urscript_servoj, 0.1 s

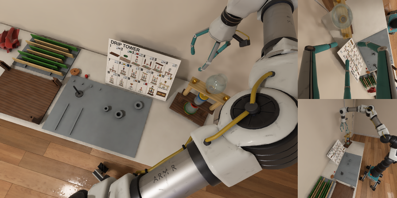R joints 35 133 -79 58 -42 83 53, 33 -847 462, 1 0 -100, 61 79 0, 77, tips 0 -45 199, 39 23 200, -38 22 199. Torso joints 448. Base. Camera 18 -359 1001, 14 -36 -92, -80 -59 10
servoj([0.6111, 2.3154, -1.3855, 1.0050, -0.7372, 1.4449, 0.9326])
rq_move(143)
set_thumb([0.000, -0.045, 0.199])
set_index([0.039, 0.023, 0.200])
set_middle([-0.038, 0.022, 0.199])
set_torso([0.448])
set_base([0.000, 0.000, 0.0000])

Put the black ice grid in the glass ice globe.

servoj([0.6120, 2.3102, -1.3877, 0.9975, -0.7366, 1.4460, 0.9294])
set_thumb([0.000, -0.044, 0.199])
set_index([0.039, 0.023, 0.199])
set_base([-0.015, 0.004, 0.0727])
